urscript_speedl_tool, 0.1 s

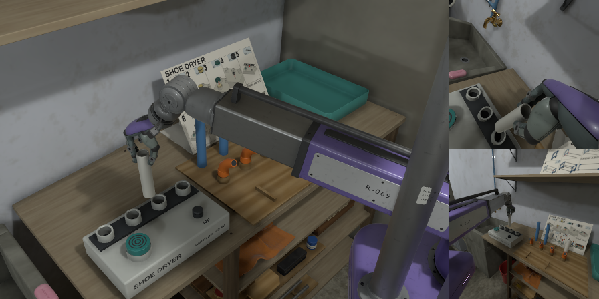R -204 662 857, 0 100 0, -89 0 45, 24, tips 15 25 122, 24 64 123, 6 64 123, -8 28 65, -16 31 56. Base. Camera 918, 0 60 80, 100 0 0

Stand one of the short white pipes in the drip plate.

speedl(in_tool([0.134, 0.048, 0.046, 0.00, 0.00, 0.00]), a=5)
rq_move(232)
set_thumb([0.000, 0.000, 0.000])
set_index([0.000, 0.000, 0.000])
set_middle([0.000, 0.000, 0.000])
set_ring([0.000, 0.000, 0.000])
set_little([0.000, 0.000, 0.000])
set_base([0.000, 0.000, 0.00])
